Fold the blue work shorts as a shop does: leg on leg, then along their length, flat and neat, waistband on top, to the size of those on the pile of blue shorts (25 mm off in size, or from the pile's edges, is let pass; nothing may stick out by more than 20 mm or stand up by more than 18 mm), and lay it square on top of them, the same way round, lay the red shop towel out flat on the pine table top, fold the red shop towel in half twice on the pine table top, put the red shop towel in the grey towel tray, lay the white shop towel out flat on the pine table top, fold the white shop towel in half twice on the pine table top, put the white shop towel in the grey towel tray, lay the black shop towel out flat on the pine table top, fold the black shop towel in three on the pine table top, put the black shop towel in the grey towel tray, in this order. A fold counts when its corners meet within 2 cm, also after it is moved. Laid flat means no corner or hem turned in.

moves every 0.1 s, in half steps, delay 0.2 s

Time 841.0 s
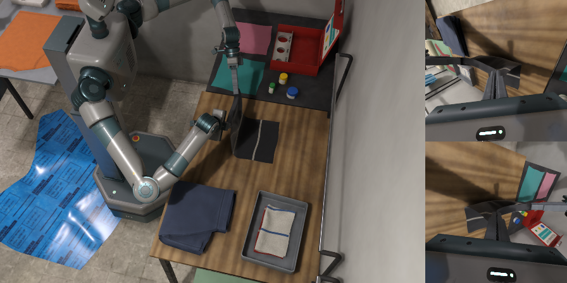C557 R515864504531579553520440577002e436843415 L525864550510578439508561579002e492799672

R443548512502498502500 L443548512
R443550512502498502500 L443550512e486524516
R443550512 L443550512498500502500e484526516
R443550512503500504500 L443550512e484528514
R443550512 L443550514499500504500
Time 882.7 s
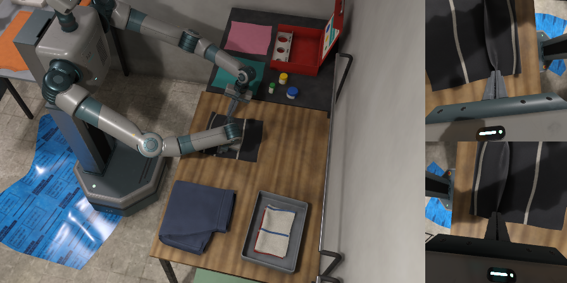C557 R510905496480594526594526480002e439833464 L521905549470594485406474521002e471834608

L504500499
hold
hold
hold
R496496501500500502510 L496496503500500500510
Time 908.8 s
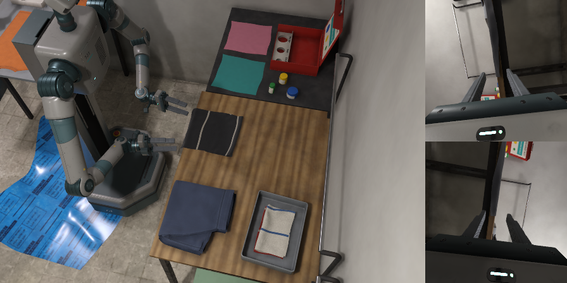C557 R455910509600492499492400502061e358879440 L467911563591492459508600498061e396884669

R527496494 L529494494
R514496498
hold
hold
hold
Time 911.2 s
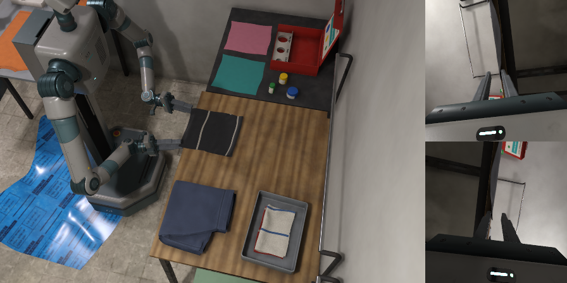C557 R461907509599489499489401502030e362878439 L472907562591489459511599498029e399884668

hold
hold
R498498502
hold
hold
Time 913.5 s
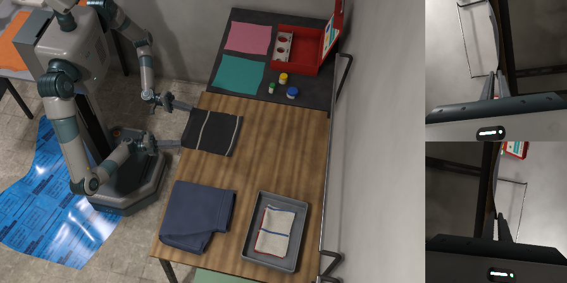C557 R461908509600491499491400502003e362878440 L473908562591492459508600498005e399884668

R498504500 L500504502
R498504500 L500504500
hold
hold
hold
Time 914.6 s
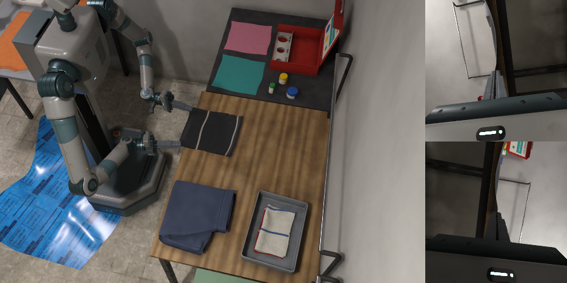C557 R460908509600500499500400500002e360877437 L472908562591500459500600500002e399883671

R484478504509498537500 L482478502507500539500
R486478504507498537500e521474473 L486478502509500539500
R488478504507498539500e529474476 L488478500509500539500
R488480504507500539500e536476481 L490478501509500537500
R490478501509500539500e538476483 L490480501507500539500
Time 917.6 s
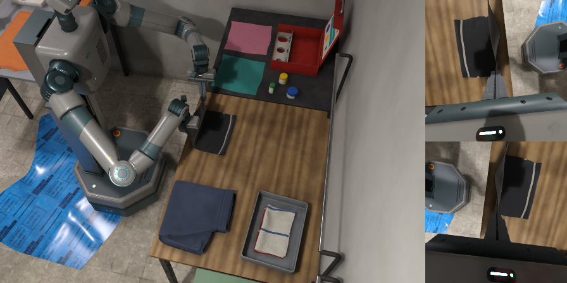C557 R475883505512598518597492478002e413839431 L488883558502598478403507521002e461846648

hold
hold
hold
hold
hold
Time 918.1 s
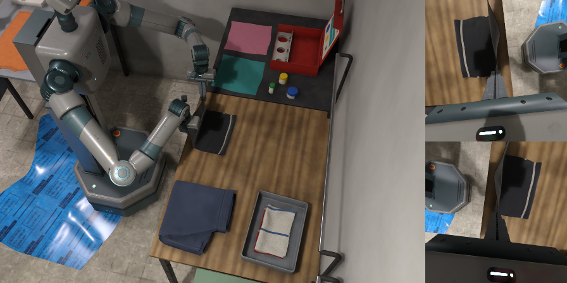C557 R475883505511598518597493478002e413839431 L488883558503598478403507521002e461846648

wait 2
R504502499500500502500 L504500499501500504500
R512504498501500506500 L512502498501500506500
R522508495501500510500 L524506495501500510500
R529510494504500512500 L529510494504500512500
R531512494504500512500 L533512492504500514500
R533512494504500514500 L533512492504500514500
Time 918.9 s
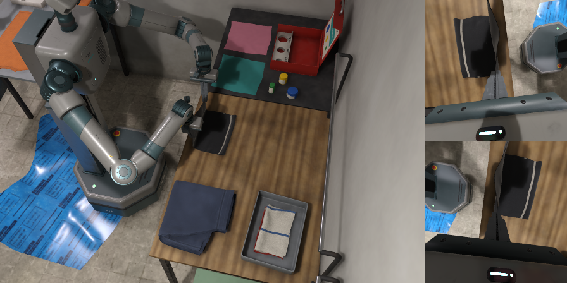C557 R478884504507598519598497478002e415838433 L491884557498598479402502522002e462846646

R533512492502500514500 L533514492502500514500
R531514494502500514500 L533514492502500514500
R531516494502500512500 L533516494502500512500
R531518494504500512500 L533516494503500510500
R531520492503500510500 L531518492503500510500
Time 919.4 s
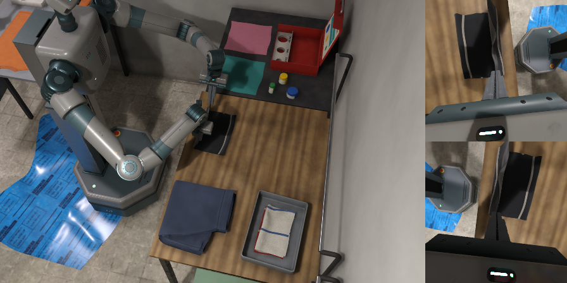C557 R485888503497598522597508478002e421837438 L499888556487597481403492522002e465843639

R531520492501500508500 L531520492503500508500
R529522494501500506500 L531522490501498508500
R529522494501500506500 L531524492501498506500
R527524494501500508500 L529524492501500506500
R527524492501500508500 L529524492501500506500
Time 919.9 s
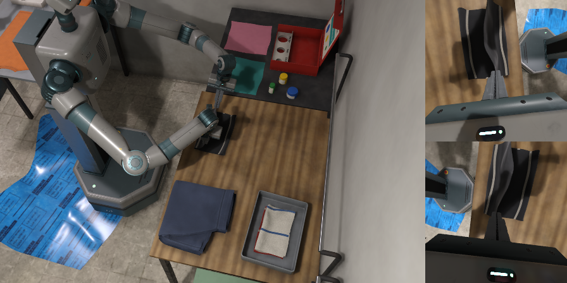C557 R492892501491597523597514479002e425837443 L506892554481597483403485521002e467842632

R529524492501500508500 L531522492503500508500
R529522492501500506500 L531522492503500508500
R531520492501500506500 L531520492503500508500
R531518492501500506500 L531520492501500506500
R531518492501502508500 L533518494501500506500
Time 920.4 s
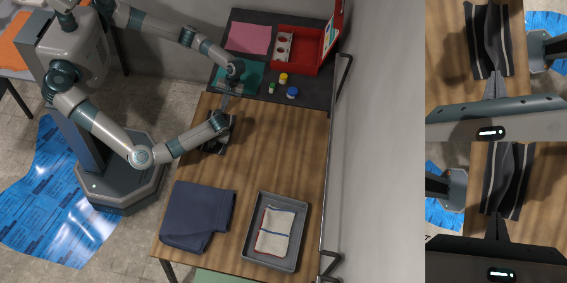C557 R498898500485596524596520479002e430836450 L512898552475596484405479521002e469840623

R531518494501500508500 L533518492501500506500
R533518492501500508500 L533518494503500506500
R533516492 L533516492503500506500
R527512494 L527512494
R520508495500500502500 L520508495
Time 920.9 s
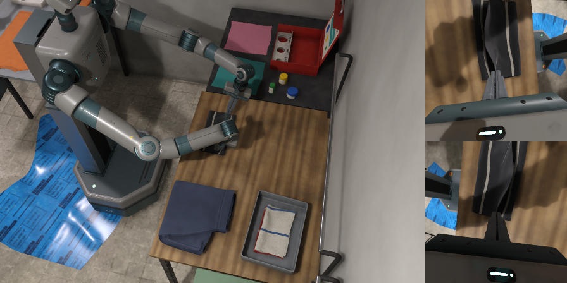C557 R506902498479594526594526480002e437834459 L520902550470594485406474521002e471835611

R510504499
L502500500500500500500
hold
hold
hold
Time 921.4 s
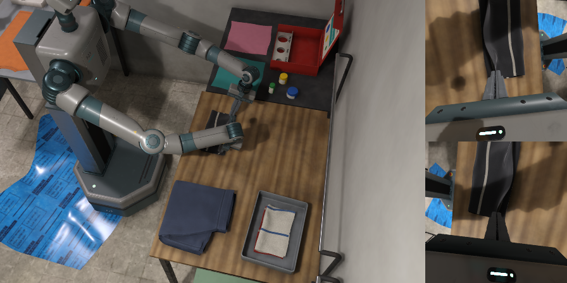C557 R509903497478594526594527480002e439832463 L523903549469594485406473521002e472832606

hold
hold
hold
L494496501
hold
L494496503
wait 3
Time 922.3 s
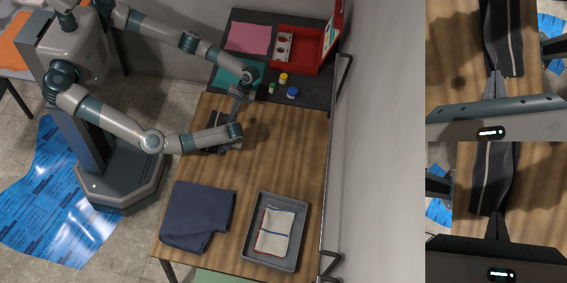C557 R509903497478594526594527480002e439832463 L523903549469594485406473521002e472832606

R496496501500500500510 L496496501500500500510
R496494501500500498518 L496494501500500498518
R498494500
R498494500499500496500 L496494503499500496500
hold
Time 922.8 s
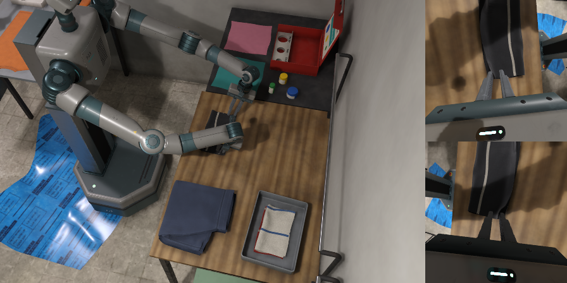C557 R509903497479594526594527480020e439832463 L523903549470594485406473521020e472832607

hold
hold
hold
R502492500498500498500 L500492498500500498500
R506486499497500496500 L506484497499500496500
R512474498497500492500 L510474497497500492500
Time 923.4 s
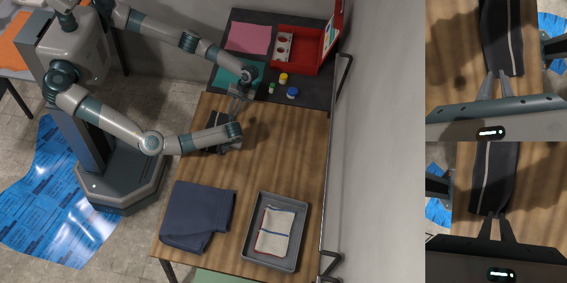C557 R509902497480595525595525480020e439832462 L523902549471595485406475521020e472833608

R514468498499500490500 L512468498497500490500
R514462496498500488500 L512462498496500488500
R510460499498500488500 L510460499498500488500
R508458497498500488500 L508458499498500488500
R508458499498500488500e497482480 L506460499496500488500
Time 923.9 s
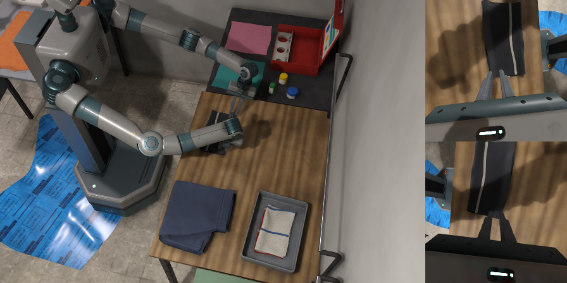C557 R512897497486596524596519479020e438830459 L526897549477596484404481521020e472832612

R506464499499500490500 L504464499497500490500
R504474499497502492500 L504472501
R500484502 L500482500499500496500
R498492500500500498500
hold
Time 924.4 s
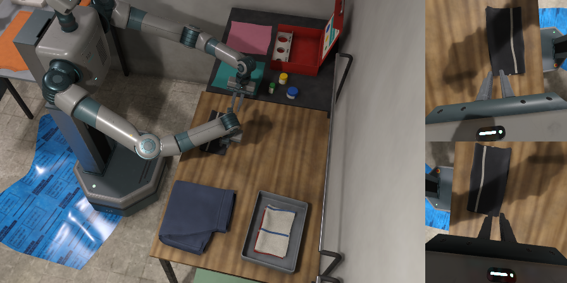C557 R514890496493597522597512478020e437828455 L527890548483597482403487522020e473831616

hold
hold
R491500507500500498497 L488500498500500498497
R484502516499500496495 L477504495
R473508526 L462510491499500494500
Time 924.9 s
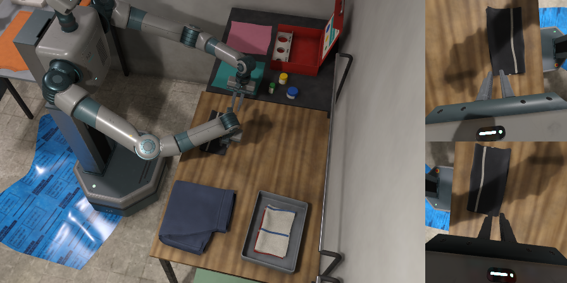C557 R514890496493597523597512479017e437828454 L527890548484597482403488521017e473831616

R466514533499500494497 L452514488497500494495
R463520537497500494500 L448520487497500492500
R461522539497500492500 L448522489497500492500e484532528
R463524537499500492500 L448526489499500492500
R464528535499500490500 L448528489497500492500
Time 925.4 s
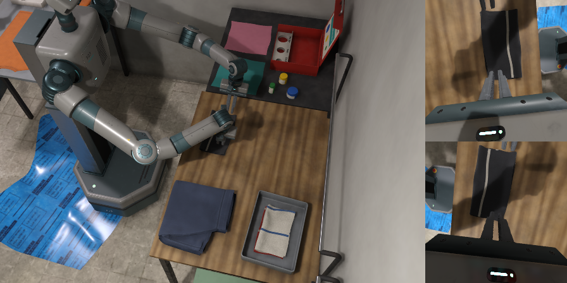C557 R507894503498598521597507479012e433833451 L517894546489598481403494521012e470838622

R466532533499500490500 L450530490497500492500
R468532531499500492500 L455532492497500492500
R473528526499500494500 L463528493
R478522519499500496500 L471522496499500496500
L484512498
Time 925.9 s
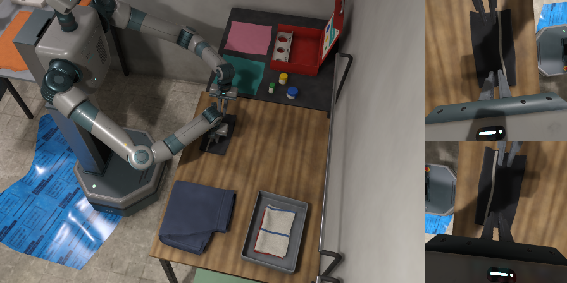C557 R501900509503598520598501479012e428840449 L509900544494598480402499522012e465845628

R493506505500500498500
R496500503
L498498500
hold
hold
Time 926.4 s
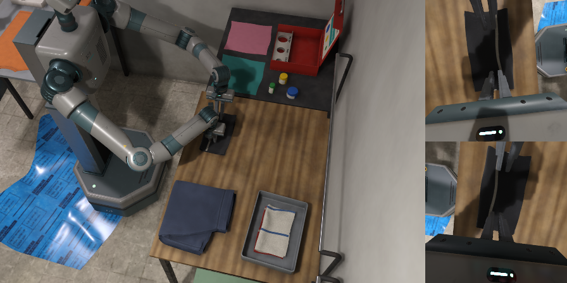C557 R500902511505598520598499478012e426841448 L507902544495598480402500521012e465847629

hold
hold
L500498500
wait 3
R498502500 L498504500
R498508500 L498510500
R498518500 L498518500
R498524500 L498524500
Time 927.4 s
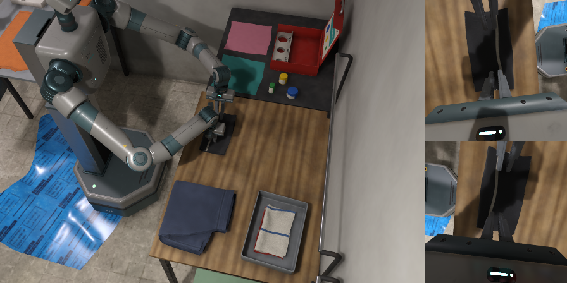C557 R500902511505598520598499478012e426841449 L507902543495598480402500521012e464847628

R498528500 L498528500
R498528500 L498528502
R498524500 L498524500
R498518500 L498518500
hold
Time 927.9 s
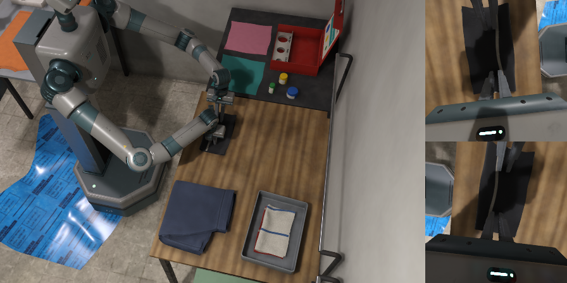C557 R500908511505598520598500479012e425844450 L507908543495598480402500521012e463849628

hold
hold
hold
R490500503 L488500504
R480500505 L478500505
R467500508 L465500509
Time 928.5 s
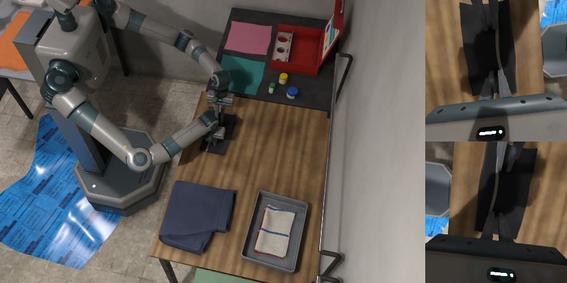C557 R500909511505598520598500479012e425844450 L507909543495598480402500521012e463850628

R457500510 L457500510
R451500511 L451500513
R449500511 L449500511
R449500511 L449500511
R449500513 L449500511
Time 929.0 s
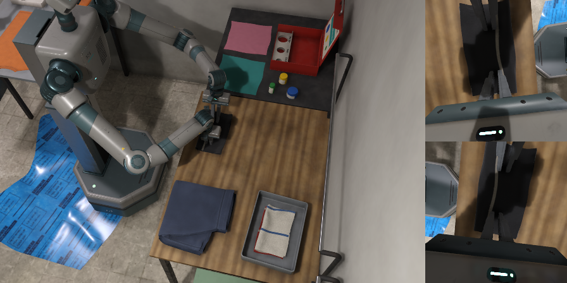C557 R493909512505598520598499478012e421847446 L500909545496598480402500521012e460852633

R449500511 L447500511
R449500511 L447500513
R449500511 L447500513
R449500513 L449500513
R449500511 L447500511
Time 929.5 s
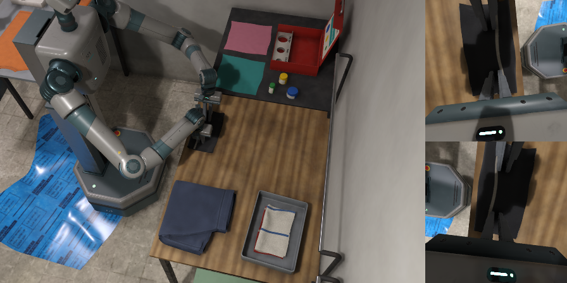C557 R483909514505598520598499478012e417849443 L490909547496598480402500521012e457855638

R451500511 L449500511
R459500509 L457500510
R469500508 L467500508
R480500505 L480500505
hold
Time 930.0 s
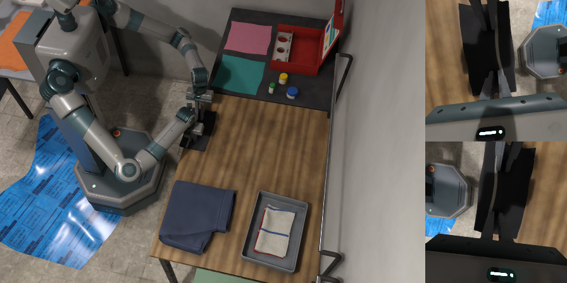C557 R473909516505598520598499478012e413851440 L480909549496598480402500521012e454858642

hold
hold
R498484500500500498500 L498484500500500498500
R496468499499500496500 L496468503499500494500
R495446495499500490500 L497446506498500488500
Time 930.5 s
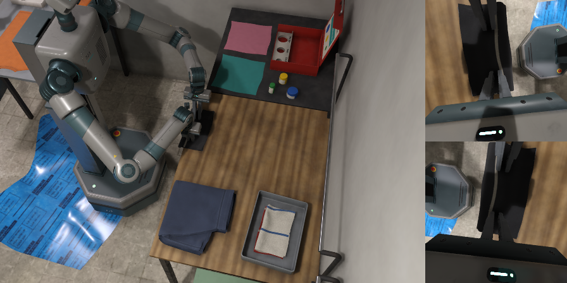C557 R472909517505598520598499479012e412851440 L479909550496598480402500521012e454858642

R489434491496500482506 L494434513496500482506
R475442491494500473500 L483442520495500474500
R457458492492500467506 L465458529494500467504
R440476492491500463500 L448476533491500463500
R430484491491500463506 L440484536491500461506
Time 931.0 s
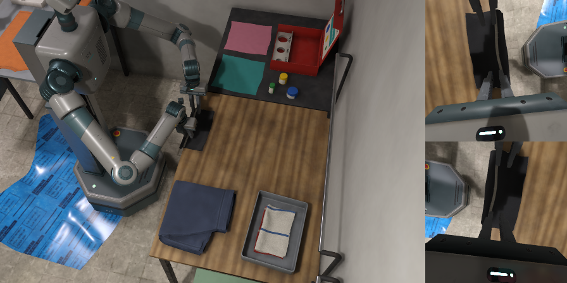C557 R469899515519597517597485479023e409848435 L477899552509597477403514521022e454856648

R430492493493500461500 L438494536491500461500
R434500493492500459507 L444500534492500459508
R443514493492500457500 L450514531492500459500
R449528495490500457508 L457528528490500457507
R455540494490500455500 L461542523490500457500
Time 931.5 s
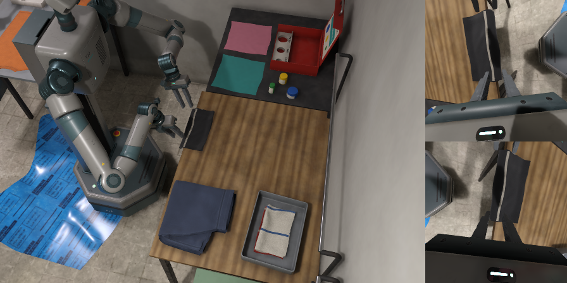C557 R456898513546588511588457480036e395854428 L465898560537588471412543519036e443862660

R459548495490500455507e405550497 L466550521490500455507
R467546496490500455500 L472548518490500453500
R475540497490500455505 L478542513490500453505
R486530498490500453500 L485530508490500453500
R490522499490500453505 L491522505490500453506
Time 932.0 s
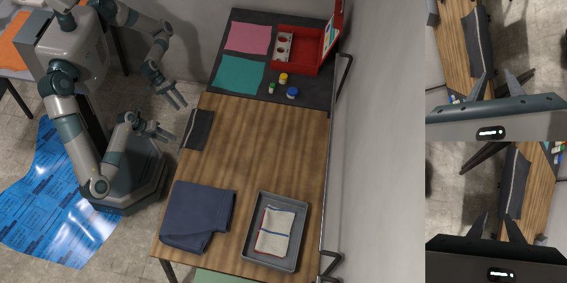C557 R448907512571570505570431484056e376864428 L459907564562570465430569515055e424871670

R494516501490500453500 L494516503490502453500
R494512503490500453505 L496514503490502455505e443518514
R496510503490500453500 L496510501492500455500e450520507
R496508503490498453505 L496508501490500453504e454520500
R498506500490498455500 L496506501490500453500
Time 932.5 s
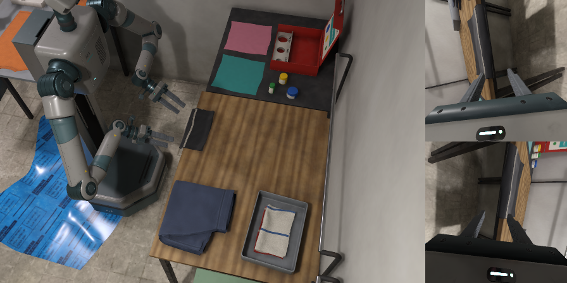C557 R447911512590544501544411490066e361872431 L458911564581544461456589510066e410876675

R500502500490500455500 L500502500490500453500
R514498500490500455500e494522527 L513498494490500455500
R528494500490500455500e510522529 L529494488492500457500
R540490497491500461500 L536490485493502463500
R540490497494500471500 L536488485494502471500
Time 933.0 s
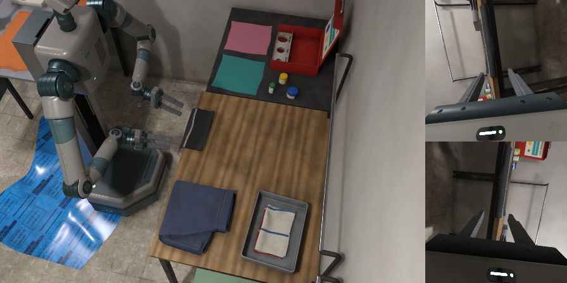C557 R449912512600510499510400498071e357876436 L460912563591510459490599502070e403880672

R526490499 L525490491
hold
hold
hold
hold
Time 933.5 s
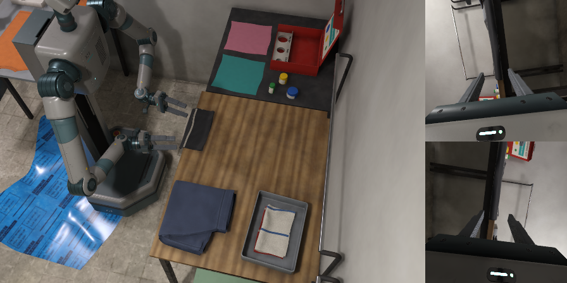C557 R454911512600500499500400499071e360878439 L464911561591500458500600500070e405881669

hold
hold
R500500500
R500500498
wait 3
R506498499497500496500 L504498499499500496500
R512496498497500494496 L512496498499500494496
R522496497497500490500 L520496495499500490500
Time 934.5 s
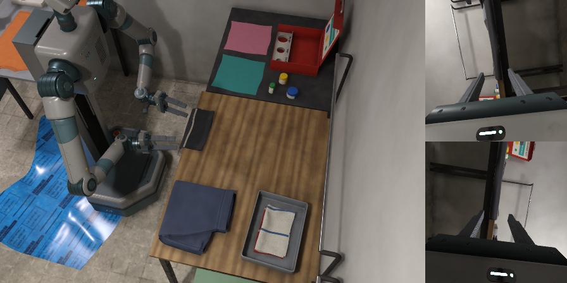C557 R454911511600500499500400500071e360878439 L464911562591500459500600500070e405881669

R526496495498500488492 L527496494496500486496
R529496494498500486500 L529496494496500486500
R531496492498500488490 L531496494496500488500
R527498494497500492500 L526496495
R520498495 L520498495499500496500
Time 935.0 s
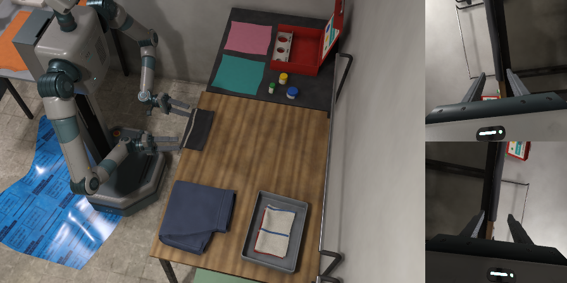C557 R460910510600492499492400501061e363879441 L470910560591492459508600498062e407882666

R510500499500500498500
L504500499500498498497
L500500500500498498497
hold
L500498502500500500500
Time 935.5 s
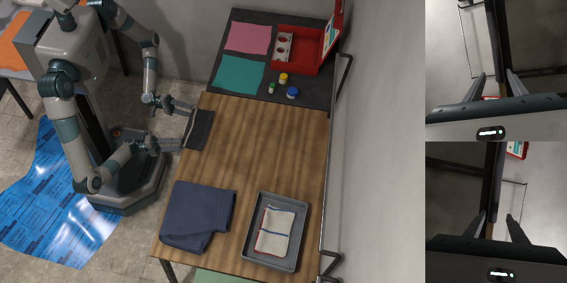C557 R462910510599490499490401502061e364879441 L473910560591490459510599498059e408882665

hold
hold
L498498500
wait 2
R498492500500500500494 L498492500500500500496
R498488500500500500490 L496488501500500500491e508494503
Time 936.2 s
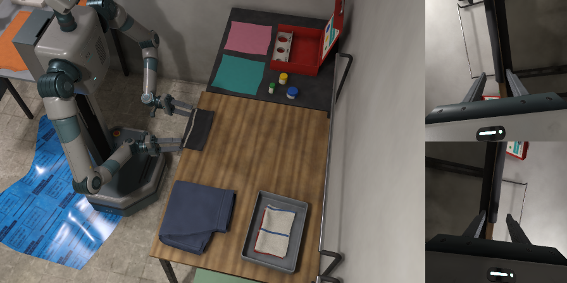C557 R462910510599490499490401502061e364879441 L473910560591490459510599498059e408882665

R494484501 L494484503
R492484501500500500493 L492484503500500500493
R488486504 L490486501
R486486504500500502493 L486486502500500502493
R486486504501500504500e501494490 L486488502501500504500
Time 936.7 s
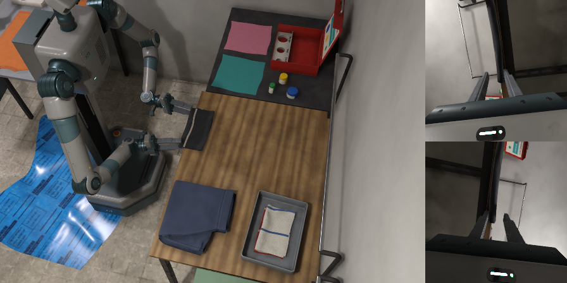C557 R462908510599490499490401502044e364878440 L472908560591490459510599498043e409881666

R488486502501500506500 L488486502501500506500
R494490501
R496494501
hold
hold
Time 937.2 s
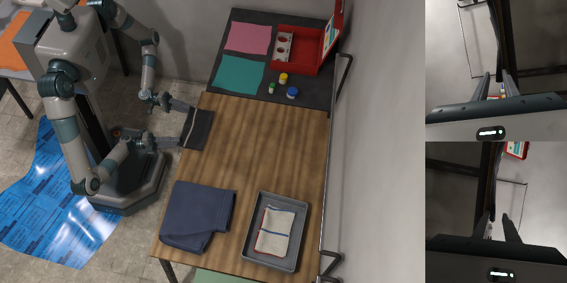C557 R460906510600493499493400501037e363877439 L470906560591493459507600498036e408881667

hold
R500498500 L500498500
R504498499 L502498500
R506498499 L506498499500500502500
R508500499500500502497 L510498499
R510500499500500502497 L512498498
R510500499 L512500498500500502500
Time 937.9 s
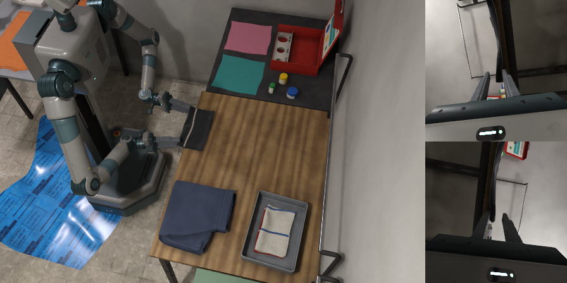C557 R461906510600493499493400501034e364877439 L471906560591494459506600499036e409881667

R508498499500500502500 L508500499
R506498499 L506500499
L502498500
hold
hold
